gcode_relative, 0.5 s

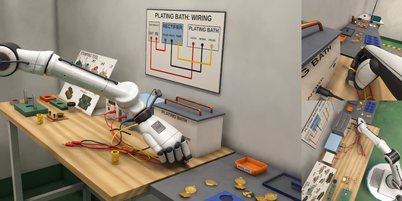R 726 -503 798, 42 0 -91, 0 -100 -1, 1, tips 27 50 154, 26 80 156, 9 65 88, -15 61 80, -32 60 73. Base. Camera -62 -1312 1323, 61 75 -26, 78 -62 2

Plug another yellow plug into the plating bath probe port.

G91 G1 X0.2 Y-0.3 Z-0.1 A0.0 B0.0 C0.0 S8.3
M100 (thumb) -2.5 -4.4 0.0
M100 (index) -0.9 5.1 -0.1
M100 (middle) 0.0 -2.9 14.3
M100 (ring) 0.8 -3.2 8.6
M100 (little) 0.7 -3.2 7.6
